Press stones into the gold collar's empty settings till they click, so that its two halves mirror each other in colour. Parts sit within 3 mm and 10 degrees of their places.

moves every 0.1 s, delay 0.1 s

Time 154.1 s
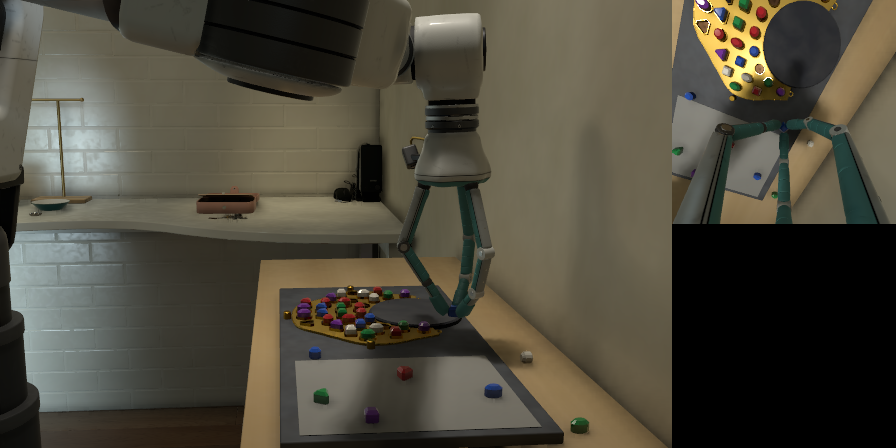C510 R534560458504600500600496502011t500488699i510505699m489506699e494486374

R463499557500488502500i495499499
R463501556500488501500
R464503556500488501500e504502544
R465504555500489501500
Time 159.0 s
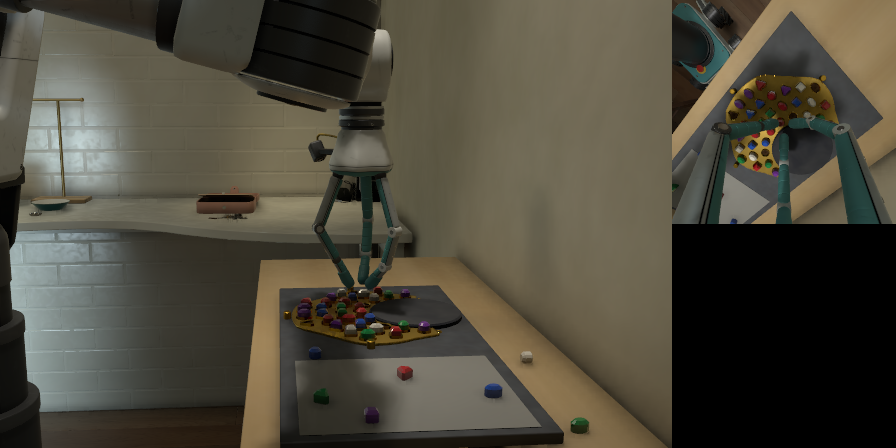C510 R512560482500600500595500531021t500483699i515508699m486508699e496488391

R508495439e495494442
R508497439
R508500439
R508502440
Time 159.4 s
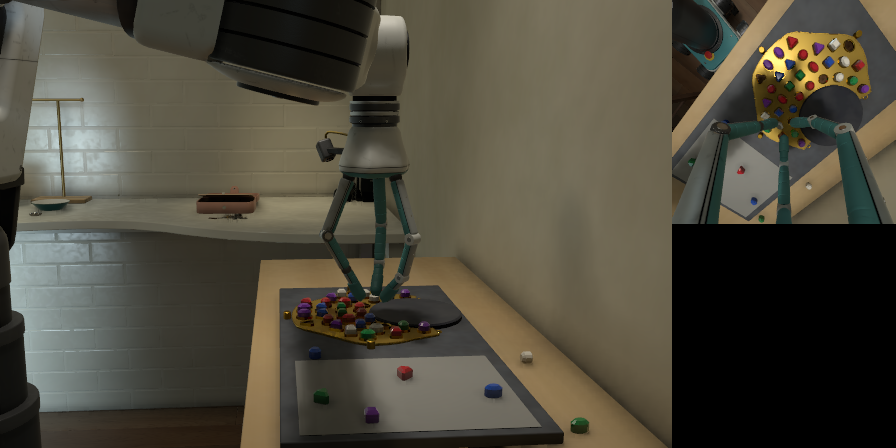C510 R515559461500600500595499530022t500483699i515509699m485509699e493487371

R509503440
R509505440499501501500
R508506443
R507508448e479497458
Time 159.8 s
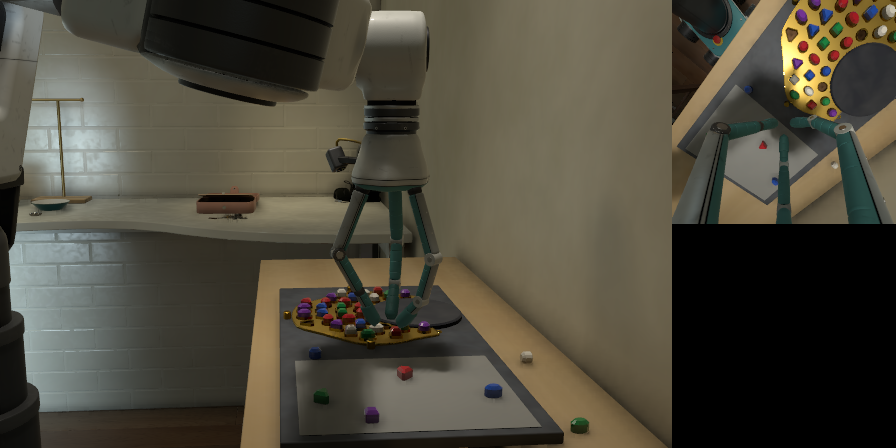C510 R518561440500600500596500529022t500483699i515509699m485509699e487487354

R506509459
R504510472
R501507485
hold
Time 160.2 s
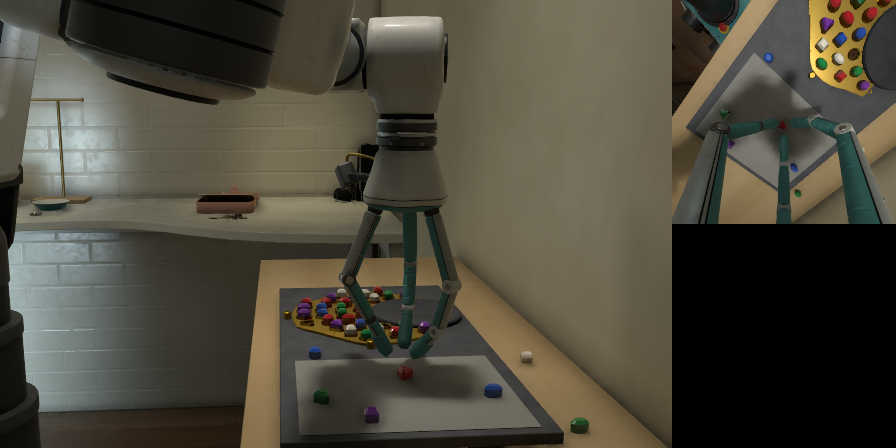C510 R520564429499600500596501529022t500483699i515509699m485509699e483486346

hold
hold
R500506502t500502500i498499500m502499500
R500512502500499499500t500504499i495498499m504498499
R500514502t500501500i498499500m501499500
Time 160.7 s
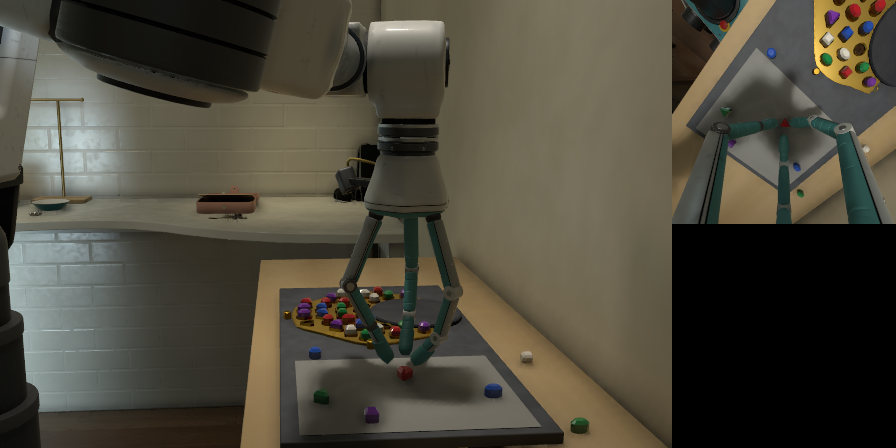C510 R520565428499600500596501529020t500484699i514508699m486508699e482487345

R500510501t500503499i497498499m503498499
R500505501i497498499m503498499
Rt500504501i497498501m503499501
R499501501t500502501i498499501m502499501
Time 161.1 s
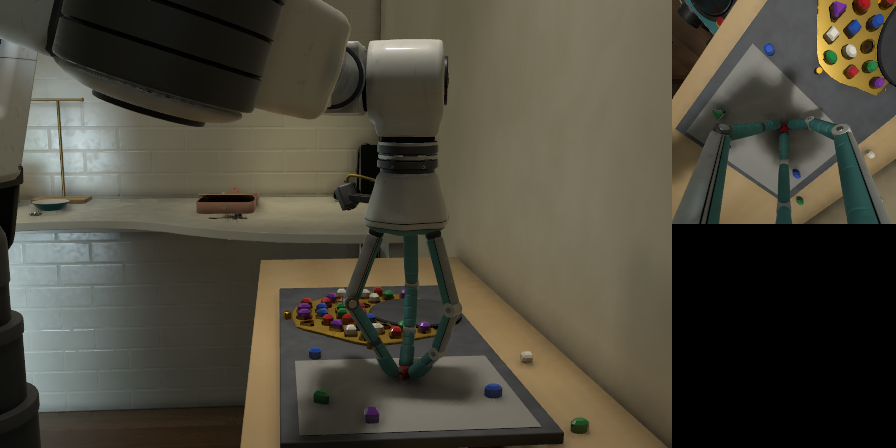C510 R520569428500600500595500530011t500488698i510506698m490506698e482489345

Rt500503501i497498501m503499501
Rt500502499i498499499m501499499
Rt500504498i495497498m504497498
hold
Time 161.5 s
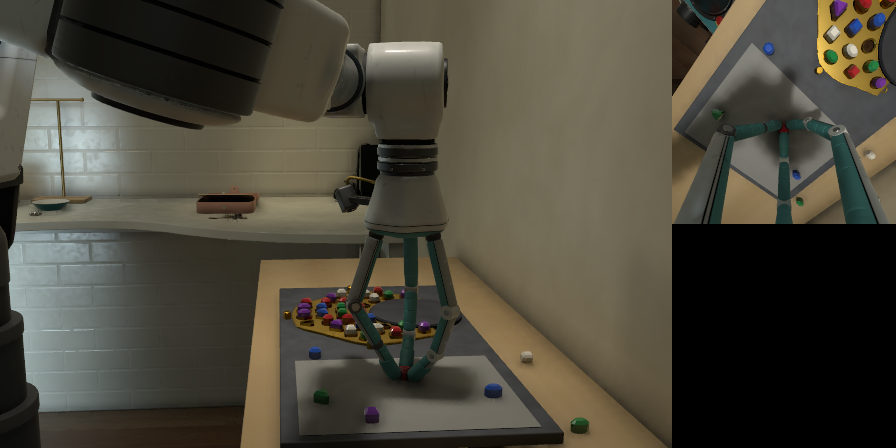C510 R520569428500600500595500530009t500489700i509505700m490506700e481489345

R499499501t500503499
R499497501
R499494501
R499489501
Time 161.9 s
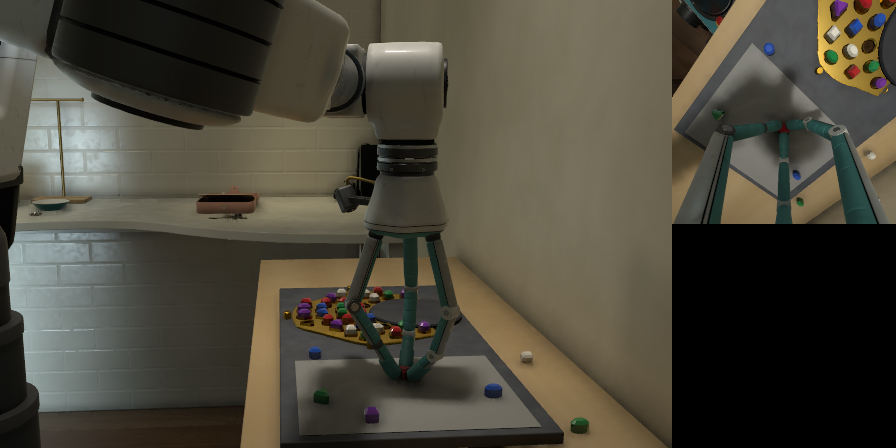C510 R520569428500600500595500530009t500490699i509505700m490505699e481489345

R499483501
R497481505500496500500
R492481513500489500500
R483484526500482501500
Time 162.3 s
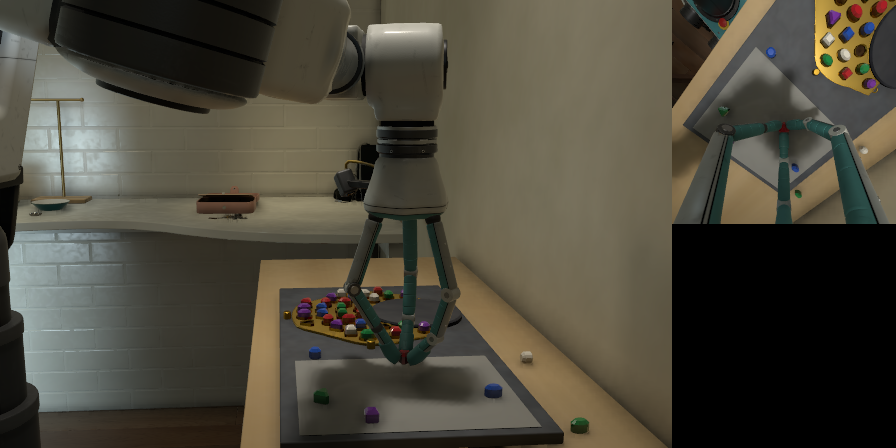C510 R520564428500600500595500532009t500490699i509505700m490505699e482487345

R475487540499479500500e515494523
R469491550499478500500e518497531
R466494555500477500500e519499538
R465497556500477501500
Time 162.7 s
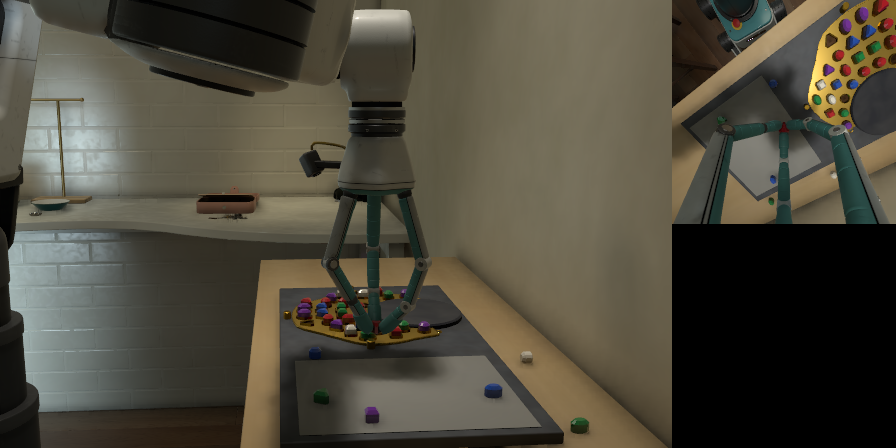C510 R510560444500600499582500557009t500490699i509505700m490505699e488485356

R464500556500477501500
R465504554500478500500
R467508552501478500500
R472510544501478500500m505498498
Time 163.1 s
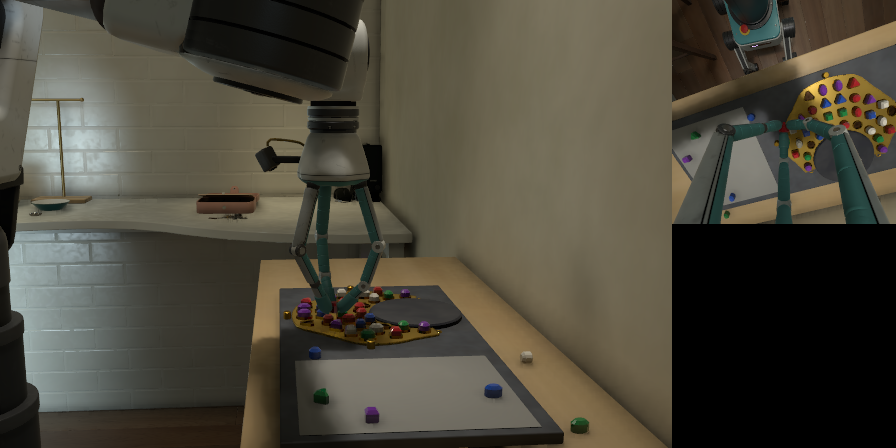C510 R500561460500600499567501574009t500490699i509505700m490505699e492486367

R479511533501477500500
R487509520500481500500
R493505510
hold
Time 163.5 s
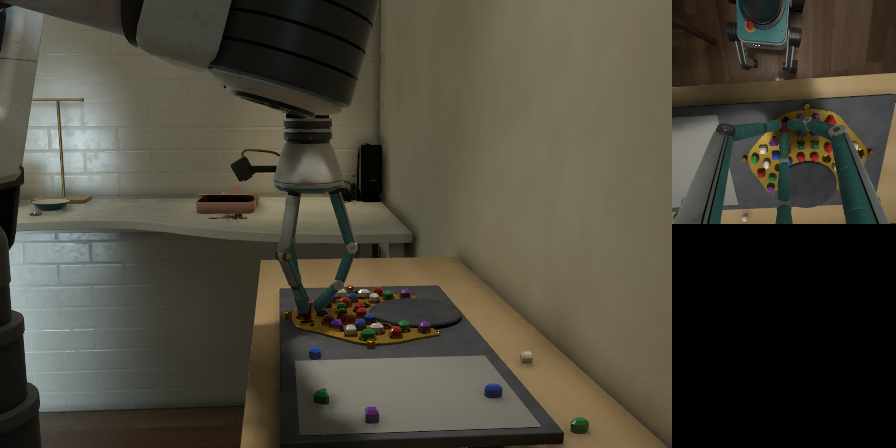C510 R494564470500600500547500588009t500490699i509505700m491506699e494489379

hold
hold
R500503501t500504499i494496497m506497498
R501507501t500505499i492496497m507496498
R500509501
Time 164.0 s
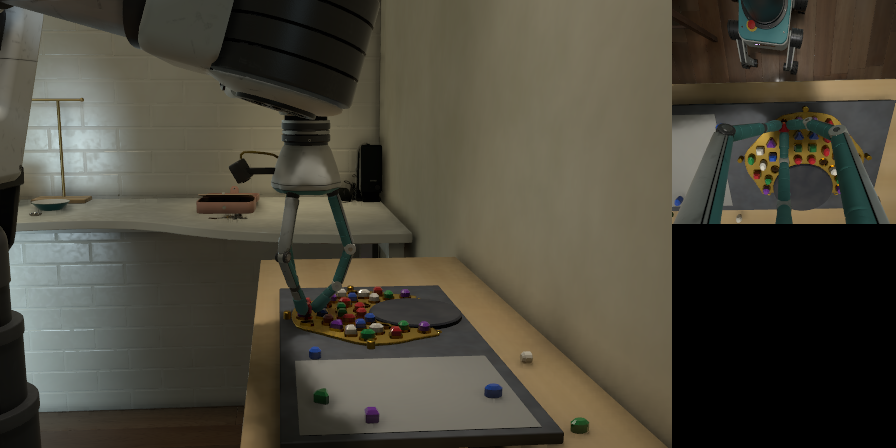C510 R493565471500600500545500589008t500490699i509505699m491506699e494490380

R500508501t500504499i494497498m505497498
R499505501t500501499i498499499m502499499
R499504501t500499500i501500500m499500500
Rt500498500m499501500
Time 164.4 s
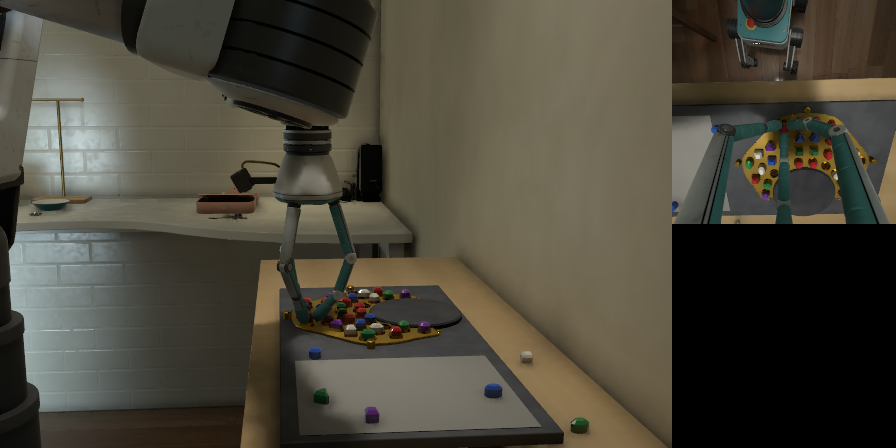C510 R493568471500600500545500589009t500489699i509505699m491505699e494491380

Rt500498500i501501500m498502500
R499499501t500498500i502501500m497502501
R499497501t500498500i502502500m496503501
R500492501i503502500m495503501
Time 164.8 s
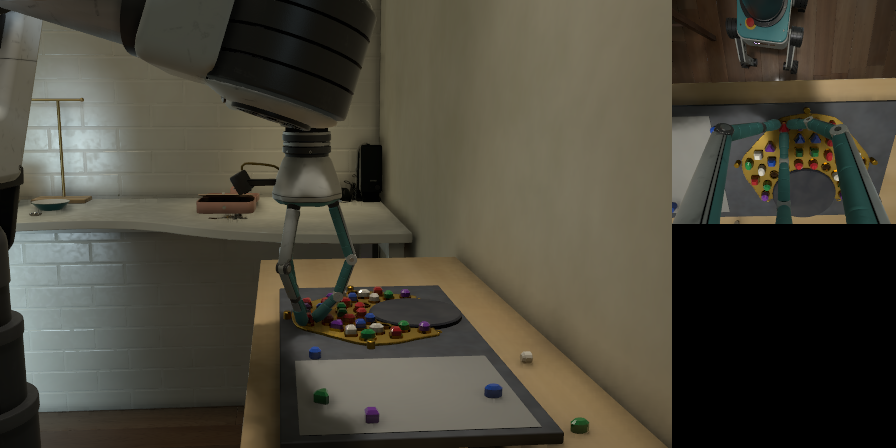C510 R493568471500600500545500589011t500487699i510506699m491505698e494491380

R500489501i501501500
R500488502
R500490504t500503500i498499500m501499500
R501494505t500505500i496498500m503498500
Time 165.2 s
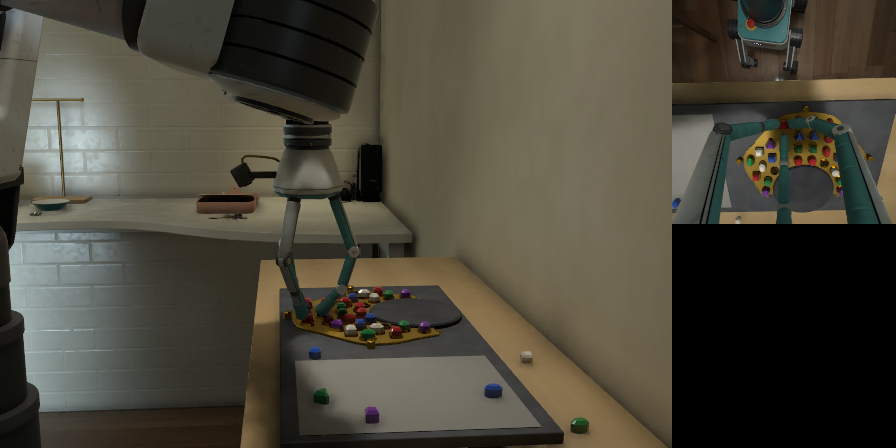C510 R494565471500600500545500589017t500486699i513507699m486508699e495489380

R501498505i496498500
R501500503t500505500i496498500m503498500
R500501502t500505500i496498500m503498500
R500502501t500505500i496498500m503498500
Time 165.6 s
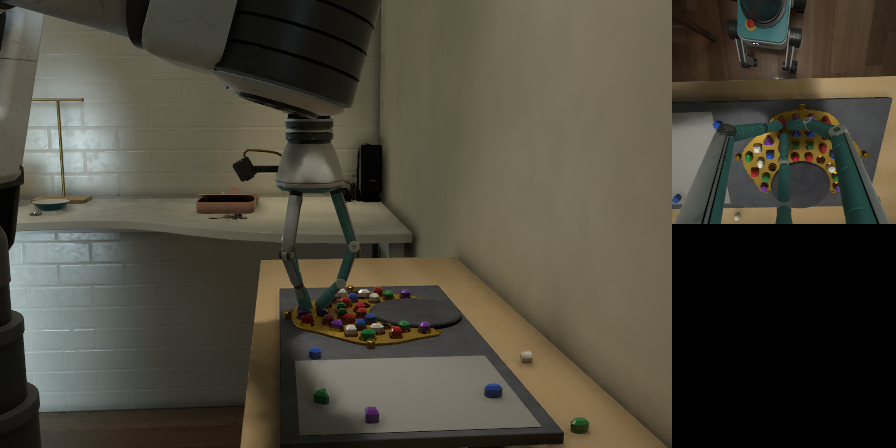C510 R494564472500600500545500589006t500492699i508505699m490506699e495489381

R499504501t500504500i496498500m503498500
R499507500i496497500m503498500
R498510500m504498501e499502498
R498512500m504498500
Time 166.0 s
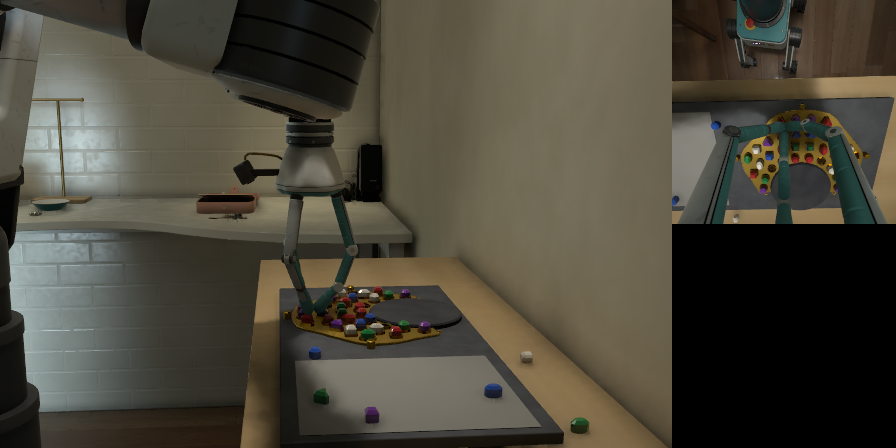C510 R494566472500600500545500589000t500496700i505504700m493504699e495490381

R498515499m505497500
R499514500t500503499i493494496m506496497
R499514500t500505499i490492495m508494495
Rm508494495
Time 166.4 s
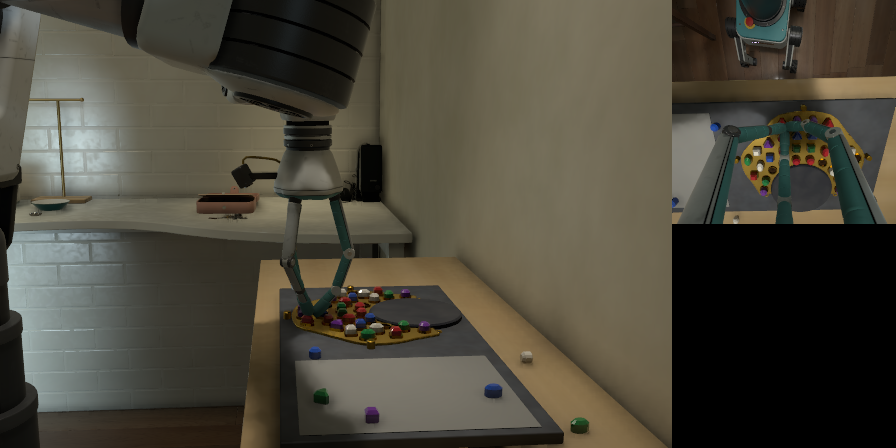C510 R494566472500600500545500589000t500498697i505505700m494505700e495489381

hold
hold
R499500501m508494497
R499489500
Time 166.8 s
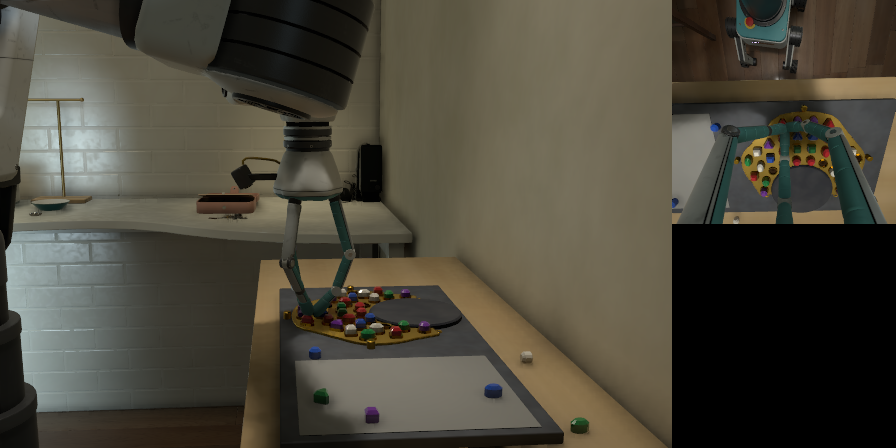C510 R494567472500600500545500589000t500499697i505505700m494505699e495489381

R500484492t500499501i495495497m504496498
R501483480t500492500i504501498m496501499
R502488462t500487501i510505500m491505500
R503494448t500488501i510505501
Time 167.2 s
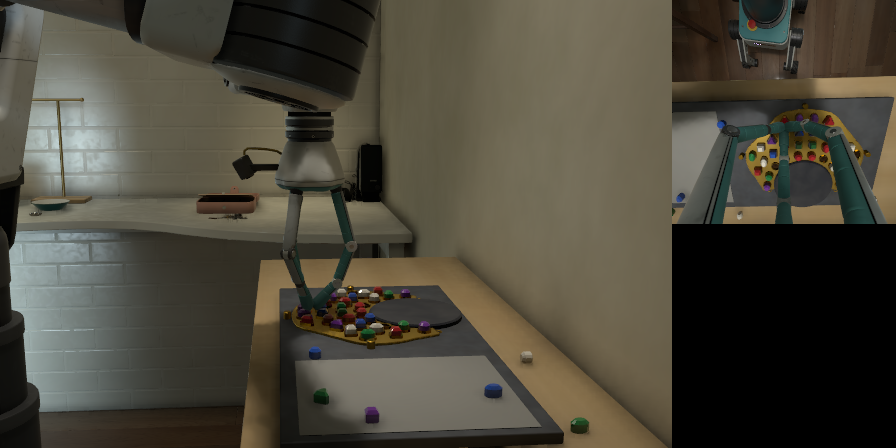C510 R494563470500600500545501589001t500494699i505504699m493504699e495487378

R504500442i507503501m494504501
R503504444
R502507456
R501508470
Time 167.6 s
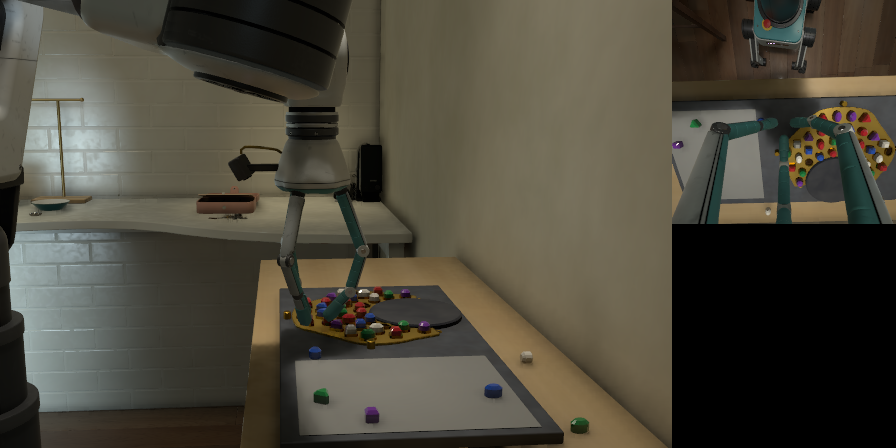C510 R496562451500600500545500589023t500482700i515509700m485509700e490486360

R500506485
hold
hold
hold
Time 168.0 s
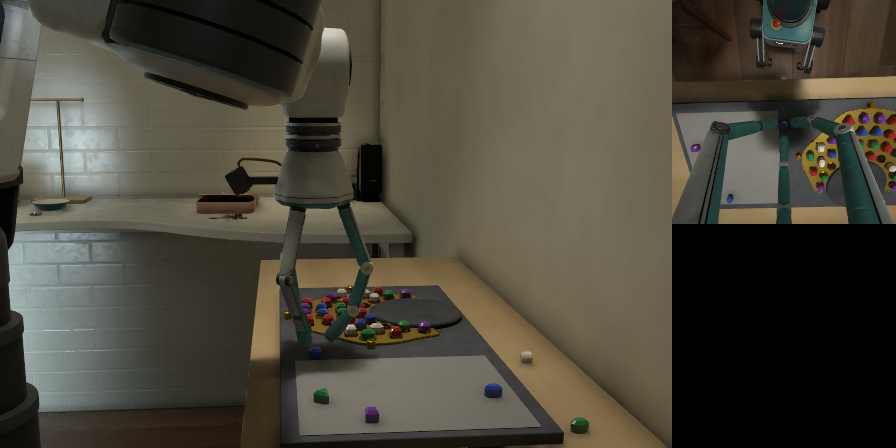C510 R496565443500600500545500589023t500482700i515509700m485509700e486487353

R500505501t500501500i499500500m501499500e500499499
R501511500t500504498i495497498m505497498
R501512500t500502500i498499500m502499500
R500510501t500503499i496498499m504498499
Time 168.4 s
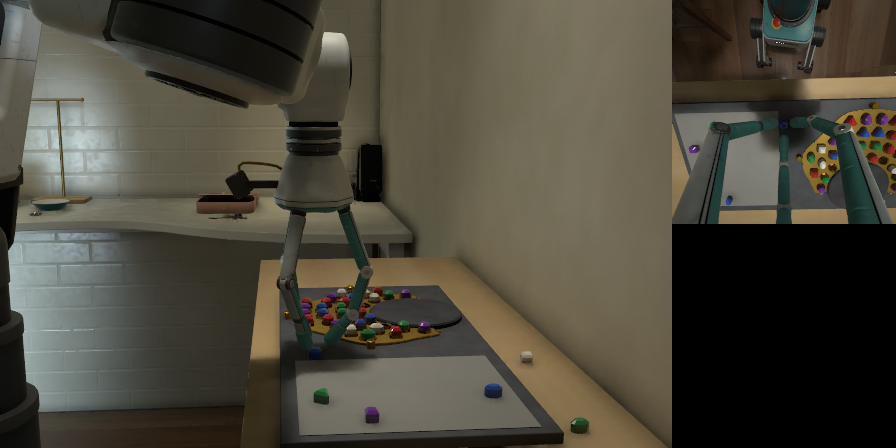C510 R497567443500600500545500589017t500485699i513507699m487507699e486487353

R499506501t500500501i500500501m500500501
Rt500504500i496498500m503498500
Rm503498501
Rt500505500i496498500m504498500
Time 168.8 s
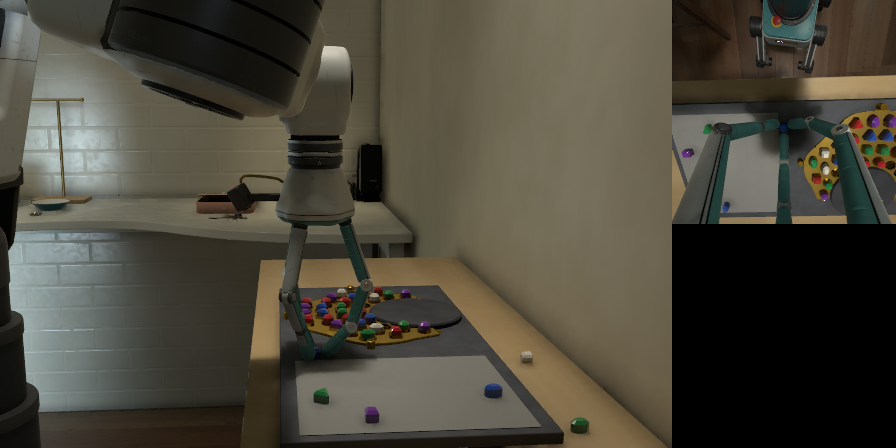C510 R497569443500600500545500589012t500487699i510506699m489506699e486488353

Rt500501499i498498499m502499499
Rt500503499i496497498m504497498
hold
Rm504498498
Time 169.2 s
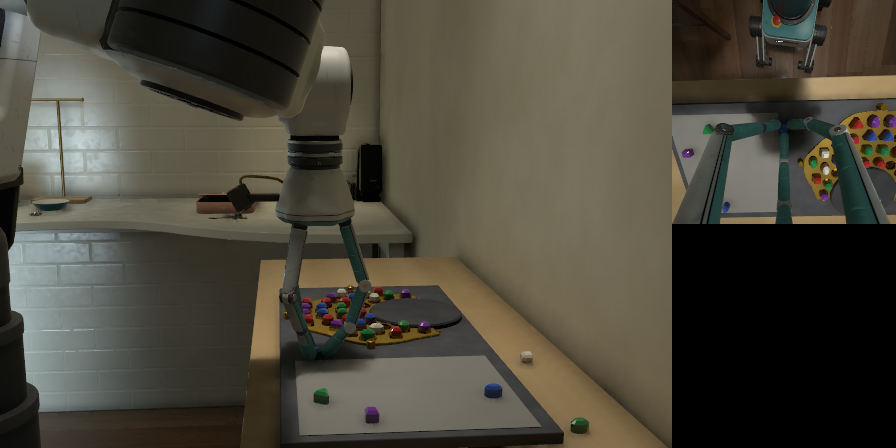C510 R497569443500600500545500589011t500488699i510505699m490506700e486488353

R499498501i496498499
R499494501
R499489501
R500484501
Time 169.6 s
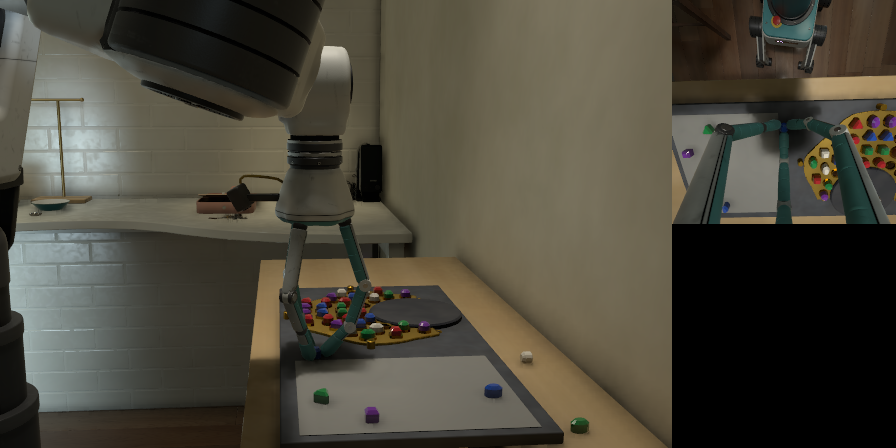C510 R497569443500600500545500589011t500488699i510506699m490506699e486488353

R501482506500499500500
R504482514500496500500
R508485529500491500500
R514487544499487500500
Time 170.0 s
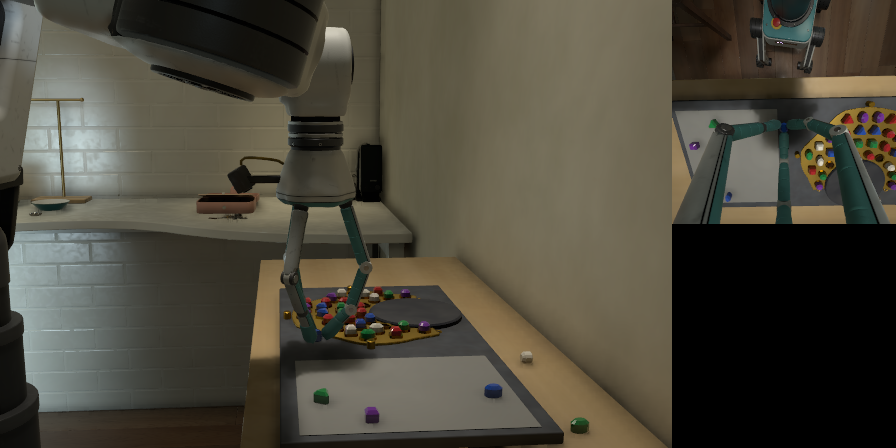C510 R497563445500600500543500590011t500488699i510506700m490506699e489485356

R517490556499483500500
R519493562500481500500
R519497563500481499500
R519500562501481499500e511496559
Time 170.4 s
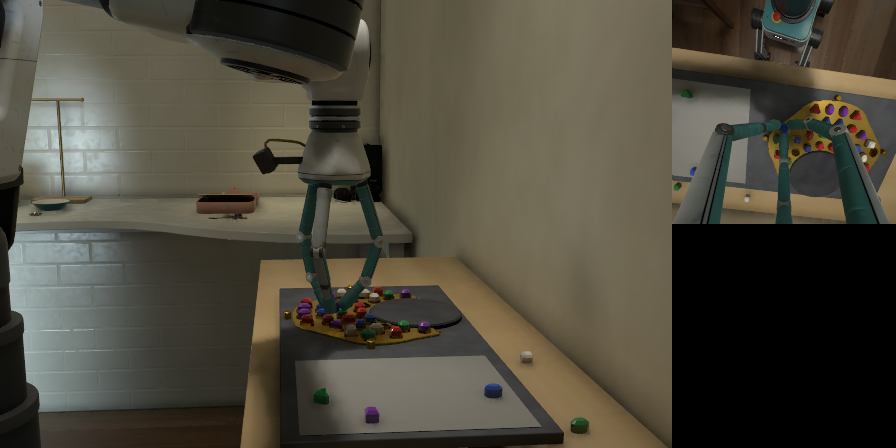C510 R503560464499600499525501597011t500488699i510506700m490506699e495483376

R518503560501481499500e508497558
R517506557501482500500e504499556
R514509549500485500500e501502548
R511510537500489499500
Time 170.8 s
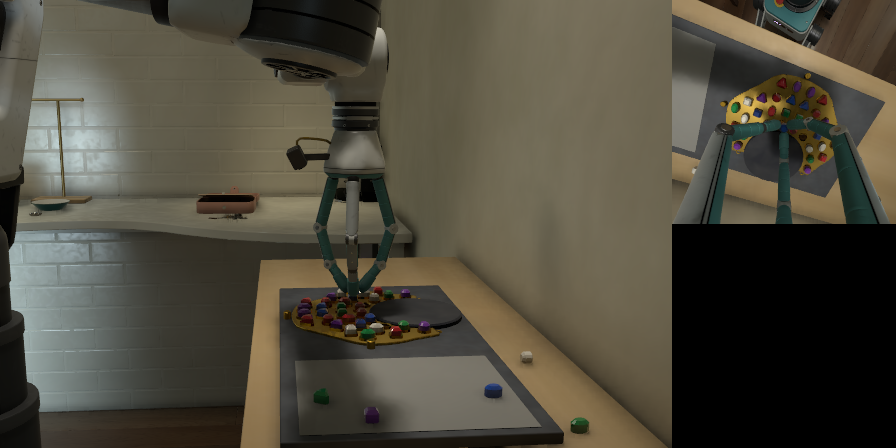C510 R510561484499600499503501600011t500488699i510506700m490506699e497482395

R506509523500493499500
R503505511
hold
hold
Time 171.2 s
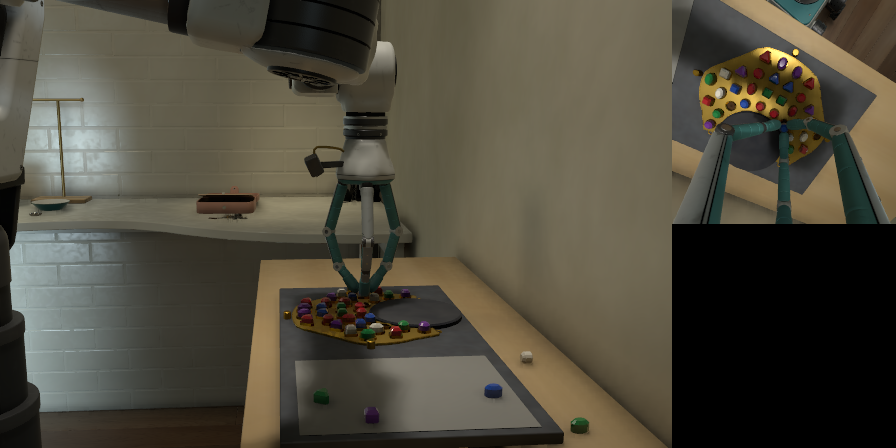C510 R512564491500600499495501600011t500488699i510506700m490506699e497483402

hold
R499504500t500504498i494496497m505497498
R499508500t500505498i493496497m506496498
R499510500
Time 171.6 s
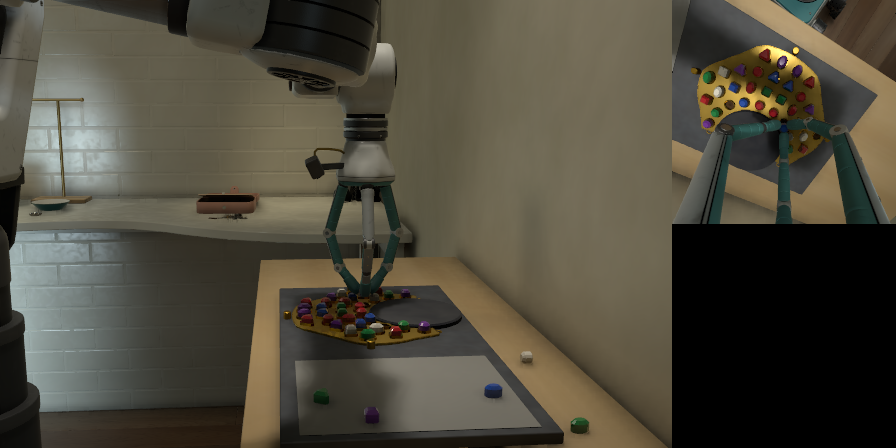C510 R512565491500600499495501600010t500488699i509505699m490506699e497483401

R499509501t500504499i495497498m505497498
R499506501t500501500i498499500m502499500
R499504501t500499500i501500500m500501500
Rt500499500i501501500m499501500
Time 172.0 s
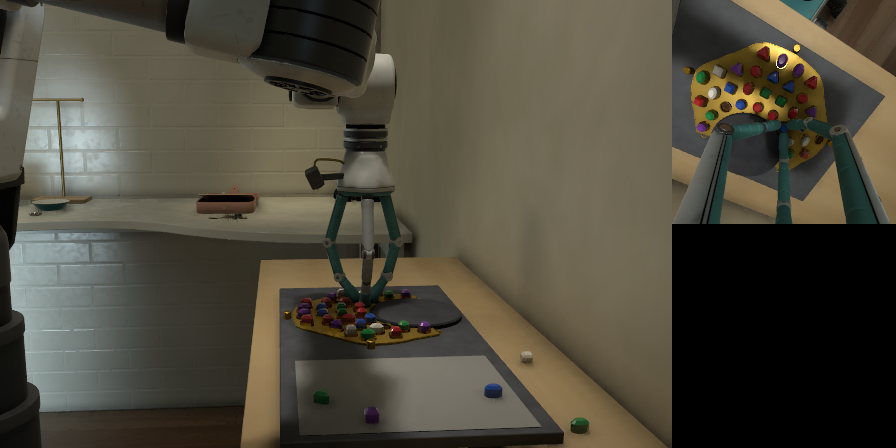C510 R512568491500600499495501600011t500488699i510506699m490505699e496485402

Rt500498500i502501500m498502500
R499500501
R499497501
R499493501m497502501
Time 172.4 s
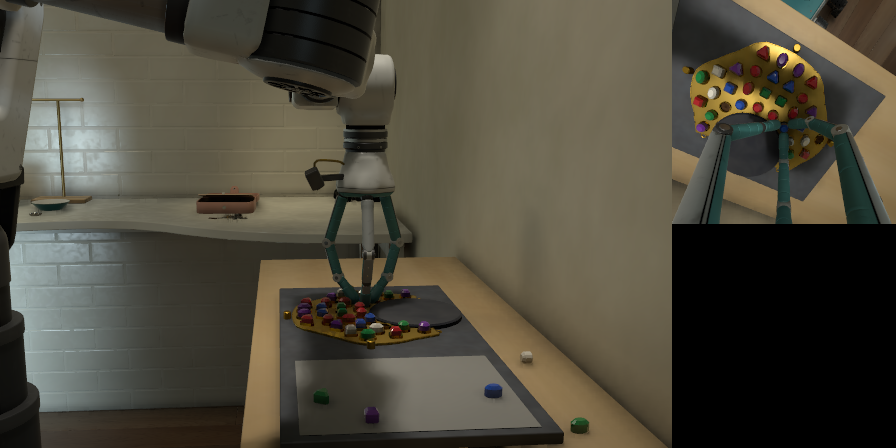C510 R512568491500600499495501600013t500487699i512507700m489506698e496486402

R499489501t500498501
R499488502t500499500i501500500
R499490504t500502500i497498500m502499500
R499494505t500505500i495497500m504498500
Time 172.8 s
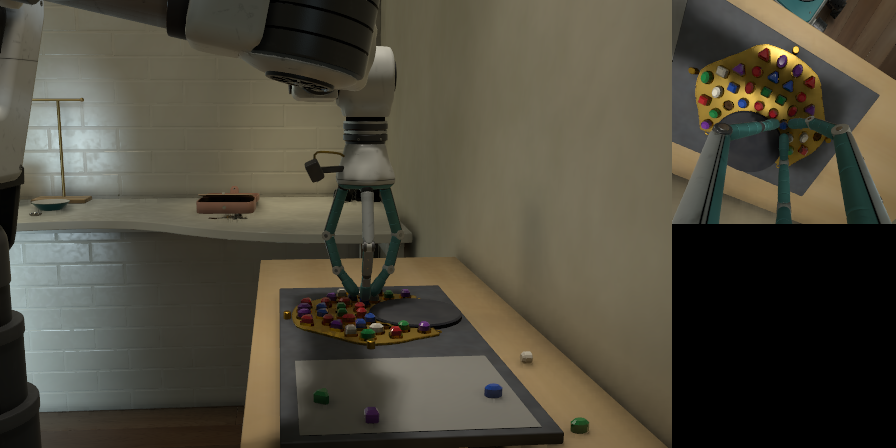C510 R512565491500600499495501600017t500485699i512507700m487507699e497484401

R499498505m504498500
R499500503t500505500i495497500m504498500
R499502502t500505500i495498500m504498500
R499502501t500505500i495498500m504498500
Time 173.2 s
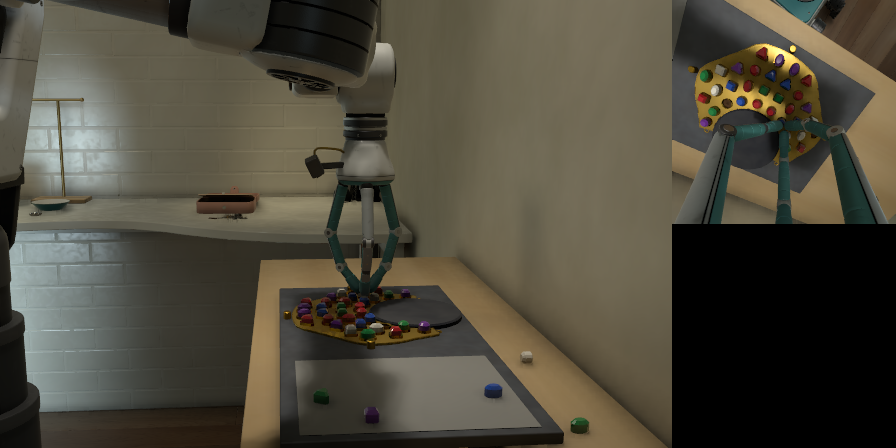C510 R512565492500600499495501600004t500492699i506503700m492505699e497484403

R499504501t500505500i497498500m504498500
R499506501m505497500
R499510500t500505498i493495497m506497498
R499513500t500507497i489493495m509495496
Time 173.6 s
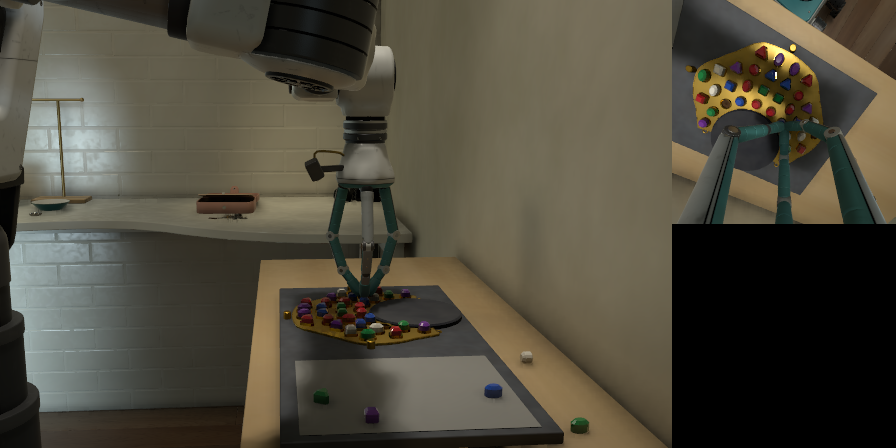C510 R512566492500600499495501600000t500495699i505504701m494504700e496484403

R499516500t500507497m509494495
R499515500
hold
Rt500506500
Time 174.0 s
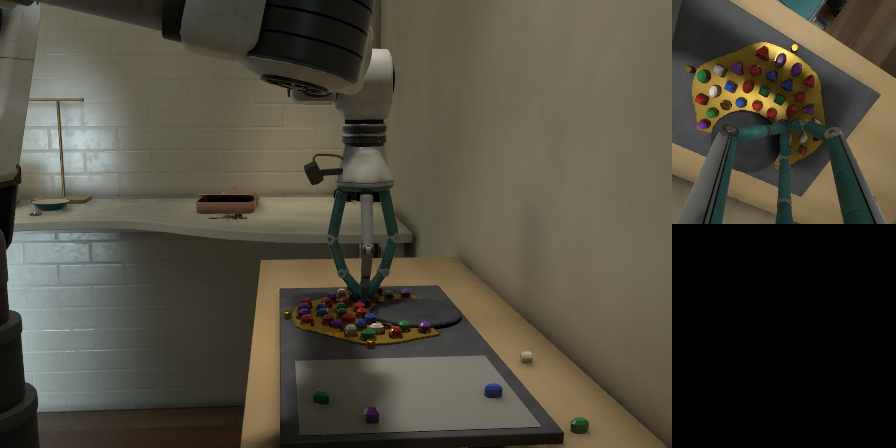C510 R512566492501600499495501600000t500497697i504504700m495504699e496485403

hold
hold
R499501502
R500490501t500505500m508494497
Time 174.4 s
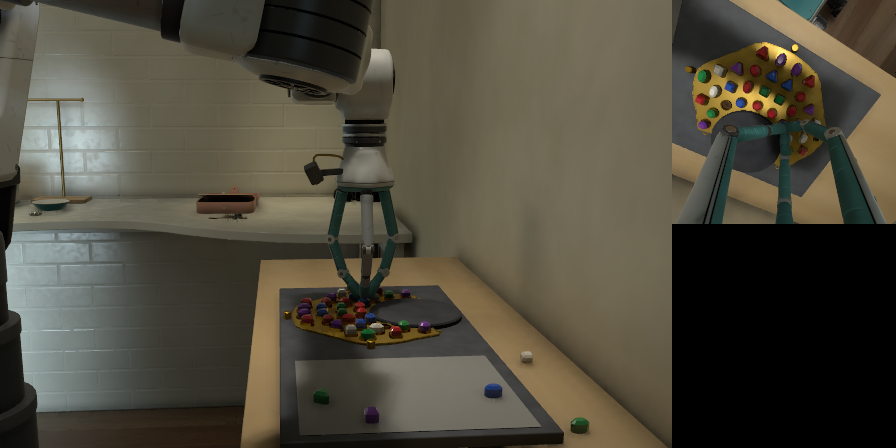C510 R512566492500600499495501600000t500497697i504504700m495504699e496485403

R505484495501500500500t500500501i495495497m503497498
R513482485501500498500t500491500i506502498m494502499
R525484472501500496500t500485500i513506499m488506500e504486471
R536489461500500495500t500486500i513507500
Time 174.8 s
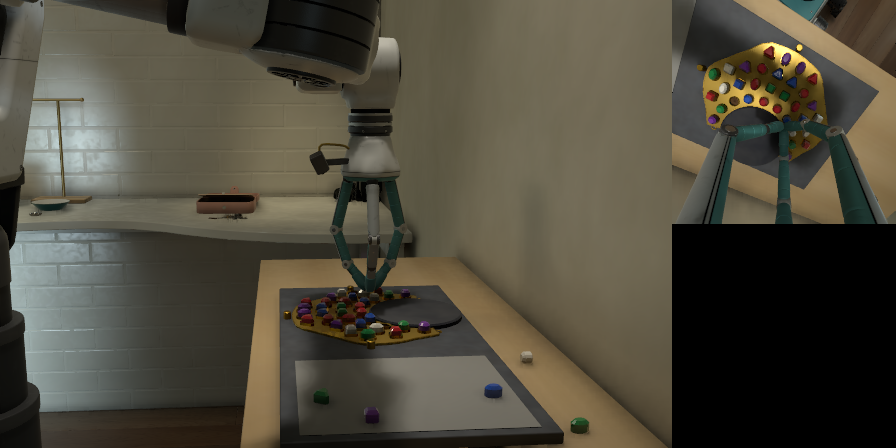C510 R516562488502600500495500600012t500487699i510506699m489506699e497482398

R543493455500500495500i508505501m493504501
R544497452500500495500
R544500452500501494500m499501500
R545503453500501494500
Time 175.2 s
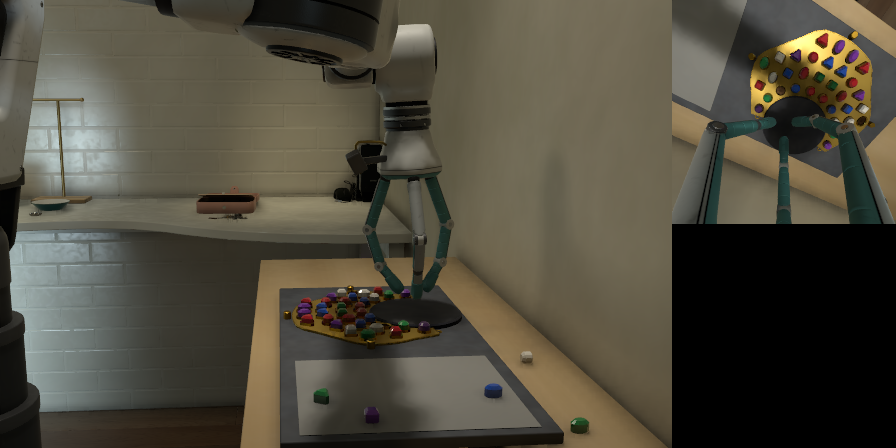C510 R530560474507600500495500600028t500479699i518510700m482510700e498480388

R545506453500500494500
R545508453500500494500e494500470
R543511455500500494500e494501473
R539512459500500494500e494502477
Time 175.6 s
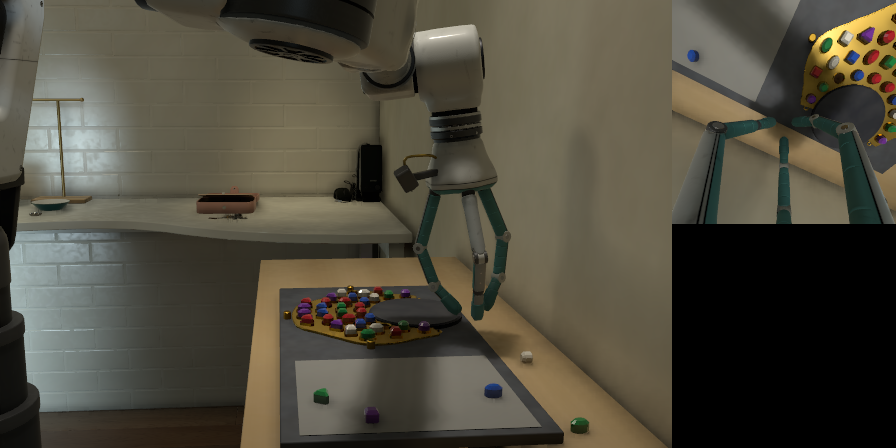C510 R546563458513599501495500600029t500479699i518510700m482510700e496480377

R530513468
R520512478500500497500
R511508489
R504504496
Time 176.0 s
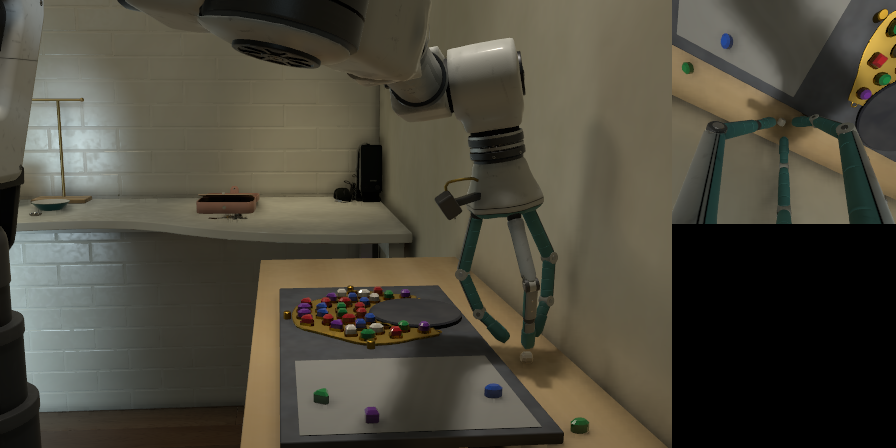C510 R557567447518598501495500600029t500479699i518510700m482510700e494481370

hold
hold
hold
R498505502t500502501i498498500m503498500
R498510502500500499500t500501500i497498499m504498499
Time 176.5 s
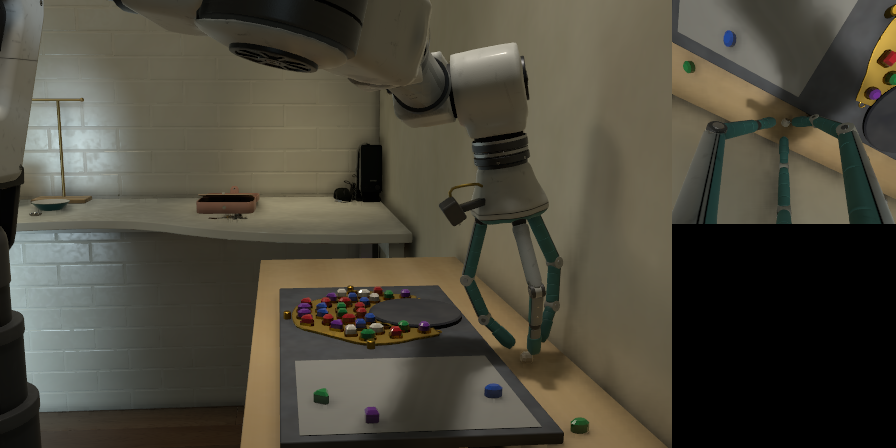C510 R557568447518598501496500600029t500479699i518510700m482510700e494481370

R498513502t500503499i495497498m505497498
R499510501t500502500i499499500m501499500
Rt500504499i497499499m503498499
R499502501i498499500m502499500
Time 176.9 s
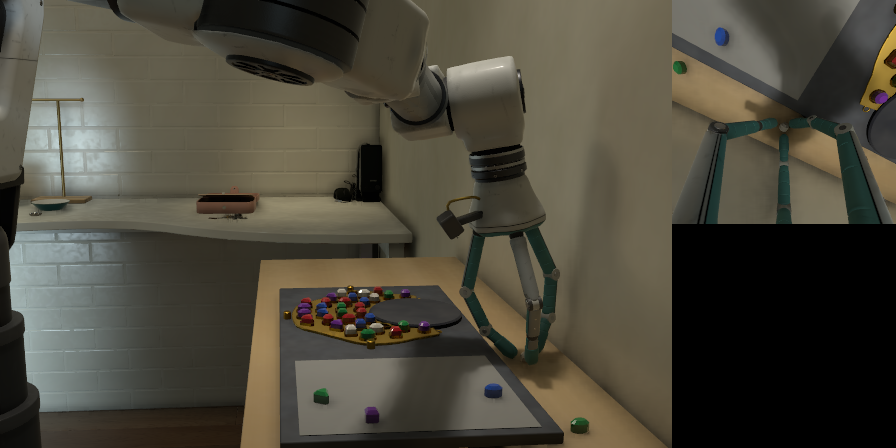C510 R557571447519598501495500600020t500482699i514508698m486508698e494484370

Rt500500501i501501501m498501501
Rt500500501i501500501m500500501
Rt500503501i498499501m503499501
Rt500505500m504498500
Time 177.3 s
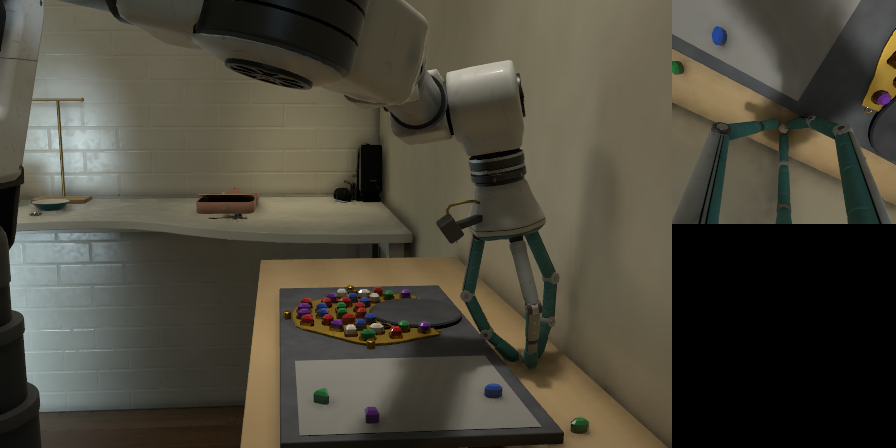C510 R557572447519598501496500600018t500484699i512507699m487507699e494484370

Rt500505500i497498501m504498500
Rt500501500i496498501m504497500
Rt500503499i496498499m504497499
Rt500504498i496498498m504497498
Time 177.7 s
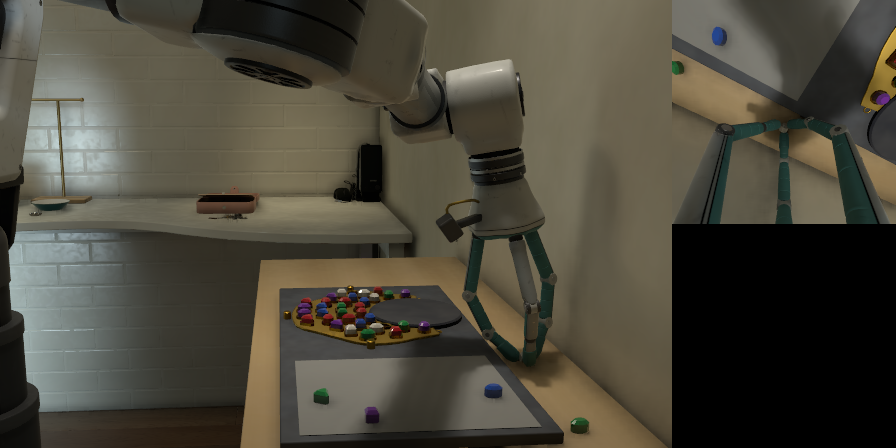C510 R557572447519598501495500600012t500487700i510506700m490506700e494484370

Ri497498498m504498498
hold
Rt500503499m504498498
hold
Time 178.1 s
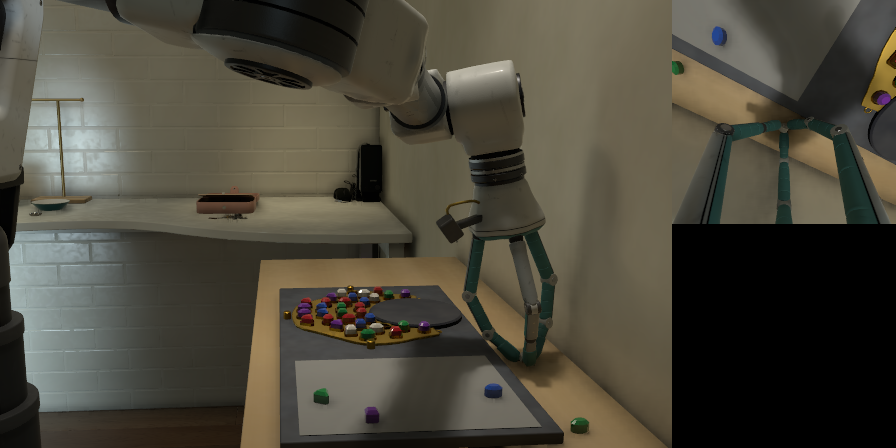C510 R557572447519598501496500600011t500488699i510506699m490506700e494484370

hold
R499496501
R499492501
R500486501
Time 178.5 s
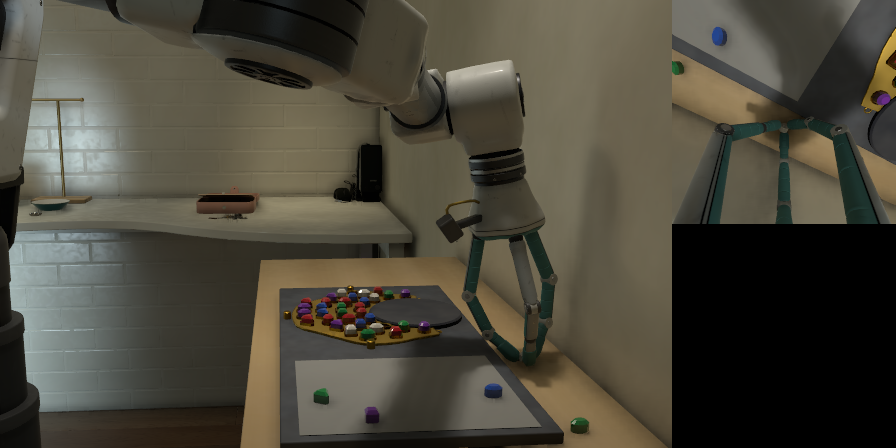C510 R557572447519598501496500600011t500488699i511506699m490506699e494484370

R497482502500500501500
R482479507500500505500
R464481512499500510500
R450491516499500514500e503494506
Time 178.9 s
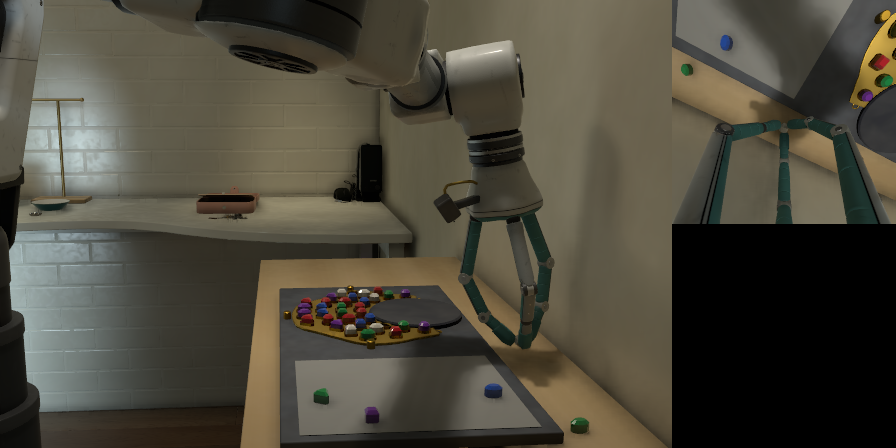C510 R552566448514599501496499600011t500488699i511506699m490506699e494481370

R447503517498500515500
R462510513499500512500
R479511507
R493508502
